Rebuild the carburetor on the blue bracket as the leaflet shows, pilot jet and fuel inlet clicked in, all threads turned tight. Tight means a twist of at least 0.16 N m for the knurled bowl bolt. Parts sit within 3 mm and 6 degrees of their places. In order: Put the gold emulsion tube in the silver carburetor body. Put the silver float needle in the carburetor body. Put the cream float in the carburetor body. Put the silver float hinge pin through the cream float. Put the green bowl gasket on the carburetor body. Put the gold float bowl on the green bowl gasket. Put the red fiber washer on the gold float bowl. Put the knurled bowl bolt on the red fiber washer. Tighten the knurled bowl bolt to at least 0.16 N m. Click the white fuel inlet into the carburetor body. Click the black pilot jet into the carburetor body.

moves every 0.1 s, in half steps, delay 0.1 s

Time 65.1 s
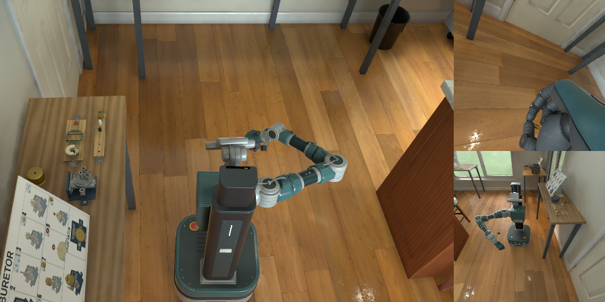C554 R574939573500600500410500544000t518538606i519554607m507545564r490542558l478541552e655880509

R468396514500510500500
R470396515500510500500
R470398515498508499500
R470402515500508500500e478462531
R472412512500508500500e479460527
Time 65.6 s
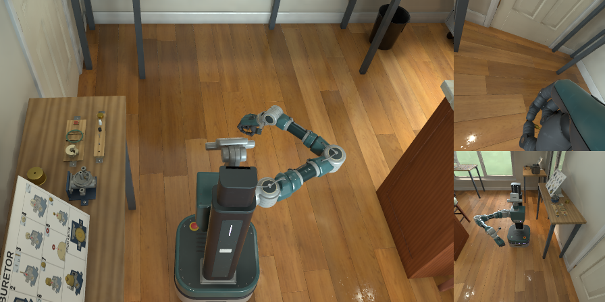C554 R567913577500600500414500552000t518538606i519554607m507545564r490542558l478541552e651872516

R479434509
R487458505500504500500
R493480503
Rt499502500i500496498r500501499
hold
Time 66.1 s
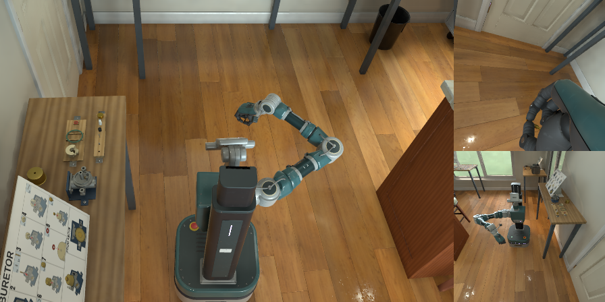C554 R562898579499600500417500556000t518538606i519554607m507545564r490542558l478541552e647865520

hold
hold
hold
R498500496
hold
hold
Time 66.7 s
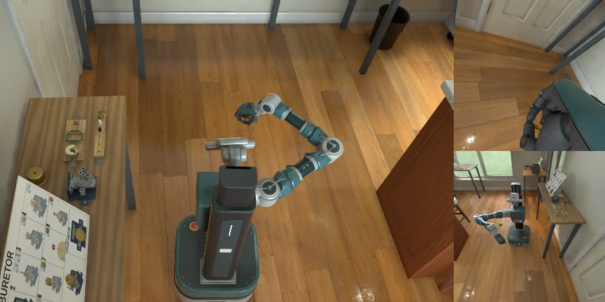C554 R562898579499600500417499556000t517538606i519554608m507545564r490542557l478541552e647865520

hold
hold
R498494499e500494500
R498486499e500486500
R498478499e500480500
R498474499e500474500
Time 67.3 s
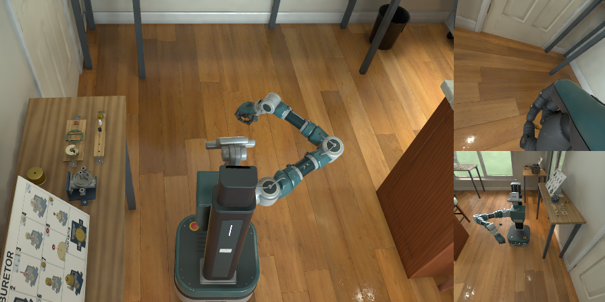C554 R562896579499600500417499556000t517538606i519554608m507545564r490542557l478541552e647864520

R498466499e500468500
R498458499e500460500
R498452499e500456500
R498448499e500452500
R498442499e500450500
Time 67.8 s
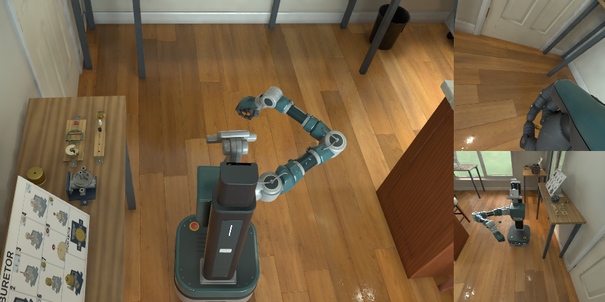C554 R562887579499600500417499556000t517538606i519554608m507545564r490542557l478541552e647855520

R498442499e500450500
R498446499e500452500
R500454497e500454500
R500452497e500454500
R498452499e500454500
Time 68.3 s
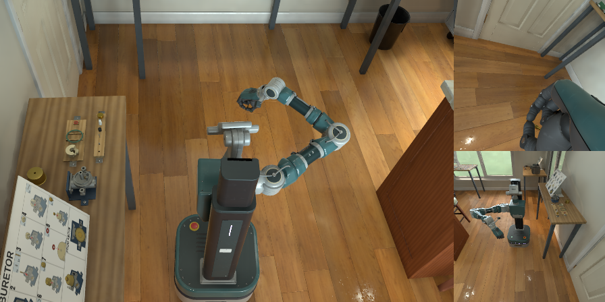C554 R562872579499600500417500556000t517538606i519554608m507545564r490542557l478541552e647840520

R498452499e500454500
R498454499e500454500
R500452497e501452498
R498450499e500452500
R498448499e500452500
